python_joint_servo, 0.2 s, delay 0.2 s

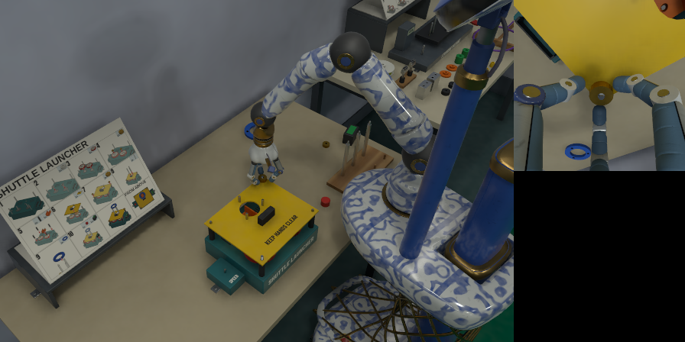R joints -28 37 3 108 -4 36 -3, 446 226 899, -1 0 -100, 80 59 -1, 37, tips 0 -27 146, 23 13 146, -23 14 146. Torso joints 587. Base. Camera -418 936 2022, 56 -44 -70, -62 -78 0
arm.servo_j([-0.487, 0.648, 0.057, 1.877, -0.061, 0.626, -0.055])
arm.gripper.move(0.037)
arm.move_thumb(0.000, -0.027, 0.146)
arm.move_index(0.023, 0.013, 0.146)
arm.move_middle(-0.023, 0.014, 0.146)
torso.move(0.587)
base.move(0.000, 0.000, 0.000)

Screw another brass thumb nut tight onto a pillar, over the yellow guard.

arm.servo_j([-0.477, 0.649, 0.068, 1.876, -0.072, 0.627, -0.093])
arm.gripper.move(0.033)
arm.move_thumb(0.000, -0.022, 0.146)
arm.move_index(0.020, 0.011, 0.146)
arm.move_middle(-0.020, 0.012, 0.146)
